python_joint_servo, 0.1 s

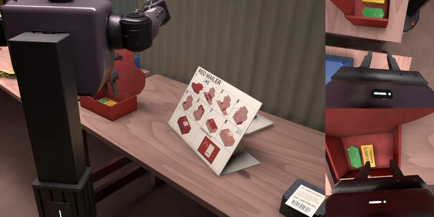R joints 93 8 -112 93 -73 -8 29, 458 -10 119, 15 -9 -98, -56 -83 -1, 57. L joints 96 22 -133 44 -66 52 -8, 599 262 151, -19 -28 -94, -83 56 0, 44. Torso joints 856. Base. Camera -887 -420 724, 89 10 -45, 12 -99 1
right.servo_j([1.623, 0.141, -1.952, 1.618, -1.270, -0.132, 0.499])
right.gripper.move(0.057)
left.servo_j([1.677, 0.384, -2.330, 0.771, -1.148, 0.914, -0.145])
left.gripper.move(0.044)
torso.move(0.856)
base.move(0.000, 0.000, 0.000)

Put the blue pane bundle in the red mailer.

right.servo_j([1.675, 0.278, -1.982, 1.825, -1.266, -0.151, 0.557])
left.servo_j([1.687, 0.385, -2.331, 0.777, -1.155, 0.916, -0.147])
torso.move(0.851)
